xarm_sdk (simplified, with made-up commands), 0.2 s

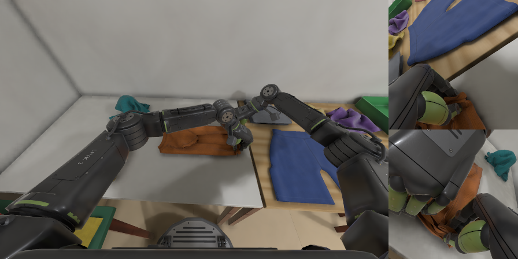R 535 -190 800, 0 6 -100, -7 100 6, 1, tips 16 37 126, 22 53 126, 4 53 126, -12 47 121, -28 49 109. L 428 -189 801, 0 5 -100, 0 100 5, 0, tips 14 -39 124, 20 -53 126, 3 -50 126, -12 -48 122, -28 -49 110. Base. Camera 101 -2 1297, 66 0 -75, 0 -100 0
right.set_servo_cartesian([535.5, -190.0, 800.2, 176.8, 0.1, -176.0])
right.set_gripper_position(5)
right.move_thumb(15.6, 37.1, 125.6)
right.move_index(22.1, 52.5, 126.3)
right.move_middle(4.1, 52.8, 126.2)
right.move_ring(-12.4, 47.0, 121.2)
right.move_little(-28.0, 49.3, 109.3)
left.set_servo_cartesian([427.8, -189.0, 800.8, 177.0, 0.2, 179.7])
left.set_gripper_position(0)
left.move_thumb(14.5, -39.0, 124.2)
left.move_index(20.5, -52.8, 126.2)
left.move_middle(2.6, -50.2, 125.6)
left.move_ring(-12.4, -47.5, 121.9)
left.move_little(-27.8, -48.9, 109.6)
base.move(0.0, 0.0, 0.0)

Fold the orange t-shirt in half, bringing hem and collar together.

right.set_servo_cartesian([535.3, -187.2, 816.2, 177.7, 0.0, -176.6])
right.set_gripper_position(0)
right.move_thumb(20.4, 78.2, 103.9)
right.move_index(18.4, 29.5, 115.3)
right.move_middle(4.9, 40.2, 119.3)
right.move_ring(-12.4, 47.7, 121.1)
right.move_little(-27.9, 50.0, 109.3)
left.set_servo_cartesian([428.1, -185.7, 816.1, 178.0, 0.2, 179.2])
left.move_thumb(19.9, -75.2, 104.9)
left.move_index(19.2, -30.8, 115.9)
left.move_middle(4.9, -39.4, 119.4)
left.move_ring(-12.4, -47.5, 121.8)
left.move_little(-27.7, -48.9, 109.5)
base.move(-0.1, 0.0, 0.0)
